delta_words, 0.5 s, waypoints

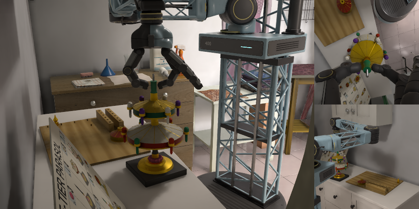R -15 215 849, 0 100 0, 100 0 -2, 25, tips 0 -25 158, 30 124 157, 0 23 160, -30 125 157. Base. Camera 1283, -1 30 95, 100 2 0

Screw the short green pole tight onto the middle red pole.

R left 1 away 2 ccw 46 close 1t500500500i500500500m500500500r500499501
